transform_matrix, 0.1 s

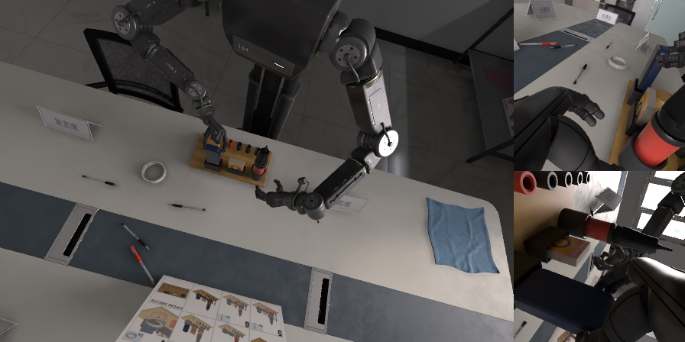R 336 -50 159, 83 20 -51, -22 97 2, 48, tips 12 9 104, 20 69 105, 5 70 106, -9 36 47, -18 35 42. L 347 182 116, -59 -53 -62, -74 65 15, 58, tips 13 -4 105, 20 -75 105, 5 -75 105, -8 -33 55, -18 -33 50. Base. Camera 679 180 935, -41 -6 -91, -44 89 14
right matrix: -0.504 -0.222 0.834 0.336 -0.095 0.975 0.202 -0.050 -0.858 0.023 -0.513 0.159; gripper: 0.048; thumb: 0.012 0.009 0.104; index: 0.020 0.069 0.105; middle: 0.005 0.070 0.106; ring: -0.009 0.036 0.047; little: -0.018 0.035 0.042
left matrix: -0.322 -0.743 -0.587 0.347 -0.545 0.653 -0.526 0.182 0.774 0.151 -0.615 0.116; gripper: 0.058; thumb: 0.013 -0.004 0.105; index: 0.020 -0.075 0.105; middle: 0.005 -0.075 0.105; ring: -0.008 -0.033 0.055; little: -0.018 -0.033 0.050
base: 0.000 0.000 0.000

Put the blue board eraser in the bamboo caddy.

right matrix: -0.504 -0.222 0.834 0.335 -0.095 0.975 0.202 -0.050 -0.858 0.023 -0.513 0.154; gripper: 0.032; thumb: 0.013 0.021 0.103; index: 0.019 0.062 0.105; middle: 0.005 0.064 0.105; ring: -0.009 0.035 0.047
left matrix: -0.322 -0.743 -0.587 0.347 -0.546 0.653 -0.526 0.182 0.774 0.151 -0.616 0.116; ring: -0.008 -0.034 0.056
